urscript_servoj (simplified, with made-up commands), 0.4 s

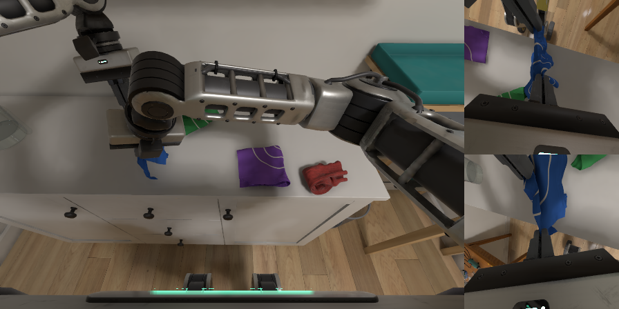R joints 72 -2 -80 100 58 -76 79, 351 188 969, 19 48 -85, 38 -84 -39, 3. L joints 96 43 -98 80 113 -98 -141, 452 231 987, -34 -12 -93, -5 99 -11, 2. Torso joints 422. Base. Head 0 54. Camera 113 0 1285, 58 0 -81, 0 -100 0
right: servoj([1.2606, -0.0265, -1.4012, 1.7532, 1.0145, -1.3199, 1.3742])
right: rq_move(249)
left: servoj([1.6699, 0.7558, -1.7095, 1.3991, 1.9637, -1.7158, -2.4567])
left: rq_move(250)
set_torso([0.422])
set_base([0.000, 0.000, 0.0000])
set_head([0.0001, 0.9484])

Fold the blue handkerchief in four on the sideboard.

right: servoj([1.2097, -0.0767, -1.3920, 1.7599, 0.9050, -1.3447, 1.6184])
right: rq_move(255)
left: servoj([1.6510, 0.7505, -1.6894, 1.4053, 1.9393, -1.7121, -2.5910])
left: rq_move(249)
